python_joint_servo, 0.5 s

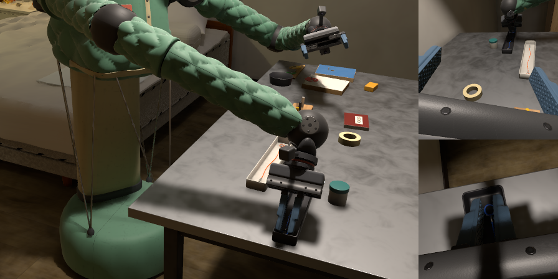R joints 92 6 -118 46 -109 75 101, 1106 -109 26, 38 -50 -77, -80 -61 0, 14. L joints -13 61 18 130 90 -25 140, 658 405 222, 80 -60 -7, -59 -73 -34, 110. Torso joints 587. Camera 1726 -720 618, -75 50 -43, 54 84 4
right.servo_j([1.609, 0.098, -2.065, 0.802, -1.905, 1.310, 1.767])
right.gripper.move(0.014)
left.servo_j([-0.220, 1.073, 0.309, 2.266, 1.573, -0.437, 2.452])
left.gripper.move(0.110)
torso.move(0.587)

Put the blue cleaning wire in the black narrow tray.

right.servo_j([1.604, 0.097, -2.066, 0.800, -1.907, 1.309, 1.769])
right.gripper.move(0.029)
